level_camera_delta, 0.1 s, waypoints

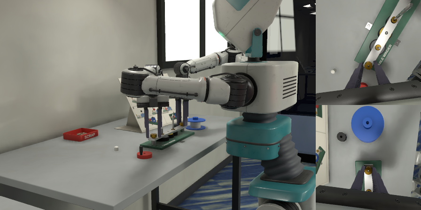R 110 339 1624, 0 100 0, 76 1 -65, 25. L -24 340 1401, 0 100 -1, 99 0 11, 37. Base. Camera 394, 0 15 99, 100 2 0

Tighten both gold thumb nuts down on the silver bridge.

R501500500500501500515 L500499501500501500507 B500500500
